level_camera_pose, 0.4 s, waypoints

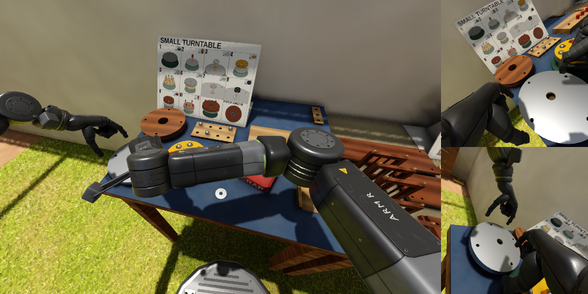R -222 394 285, -17 94 28, -49 -33 80, 45, tips 15 5 122, 15 87 122, 6 44 74, -10 40 66, -21 39 60. L -373 408 371, 19 98 -11, -50 0 -86, 56, tips 15 2 125, 15 -95 125, 7 -43 75, -10 -41 66, -21 -39 60. Base. Head 6 40. Camera 465, -1 76 65, 100 1 0
R445598321483594528451467580045t500500500i500500500m500500500r500500500l500500500 L407602343519598489450500414056t500500500i500500500m500500500r500500500l500500500 B500500500 E500500

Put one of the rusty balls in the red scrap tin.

R455595329493599510434488574019t501518484i502481486 L411594345506600496457499410056i500500501
